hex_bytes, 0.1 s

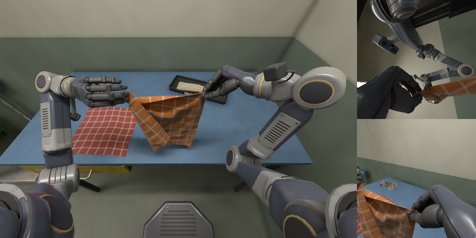R 87 278 312, -65 76 6, -24 -28 93, 0, tips 15 42 125, 22 52 126, 4 49 126, -12 47 122, -27 49 109. L -157 271 292, 95 19 25, -31 44 85, 0, tips 16 -41 123, 20 -56 125, 4 -54 125, -12 -50 122, -28 -51 109. Base. Head 0 52. Camera 1462, 0 79 61, 100 0 0

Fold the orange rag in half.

80C7898168538367FDFFE80080080080080080080080080080080080080080080084A7CC7F480480B7DDFFE800800800800800800800800800800800800800800800800800800800800
